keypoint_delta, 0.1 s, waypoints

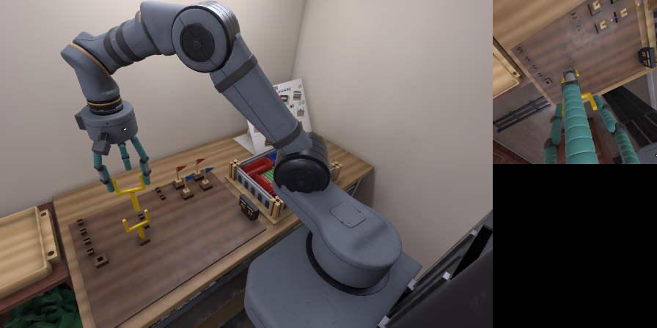R -280 451 473, -1 100 0, 61 1 79, 81. Base. Camera 719, 4 63 78, 100 -6 0

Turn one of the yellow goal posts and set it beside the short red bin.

R600504564486500526522499472 B500500500
